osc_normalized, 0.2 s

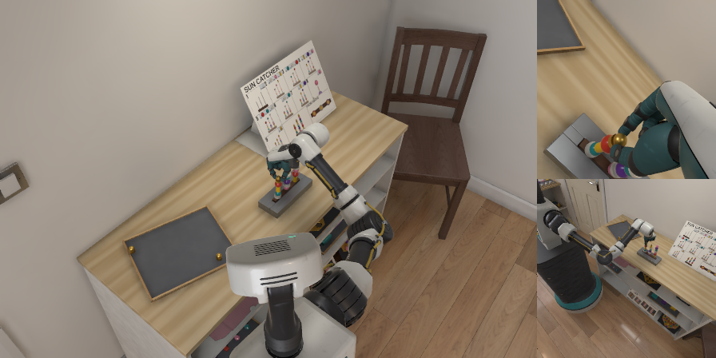R 517 -512 935, 0 -1 -100, 95 32 0, 4, tips 16 33 125, 16 59 126, 6 44 70, -10 40 62, -21 40 57. Base. Camera -227 303 2063, 48 -50 -72, -72 -70 0

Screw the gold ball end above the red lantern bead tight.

[-0.001, 0.000, -0.002, 0.000, 0.000, 0.000, 0.80, -0.010, -0.057, 0.010, -0.005, 0.059, 0.010, 0.000, 0.000, 0.000, 0.000, 0.000, 0.000, 0.000, 0.000, 0.000, 0.000, 0.000, 0.000]
